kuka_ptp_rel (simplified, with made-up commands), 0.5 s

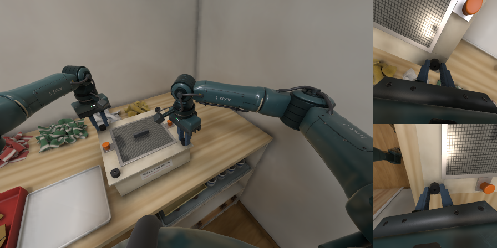R joints 81 28 -84 92 -98 92 125, 485 -95 134, 1 0 -100, 88 48 1, 25. L joints 88 18 -92 39 -89 87 -127, 638 220 135, 0 0 -100, -53 85 0, 26. Torso joints 416. Base. Camera 111 -18 533, 74 -17 -65, -22 -98 0

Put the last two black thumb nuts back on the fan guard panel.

R: PTP_REL {A1 -1.02, A2 -0.31, A3 1.55, A4 -0.19, A5 -0.75, A6 1.32, A7 31.69}
R: GRIP(0.0)
L: PTP_REL {A1 0.04, A2 0.36, A3 0.17, A4 0.68, A5 -0.29, A6 0.07, A7 -31.51}
L: GRIP(0.1)
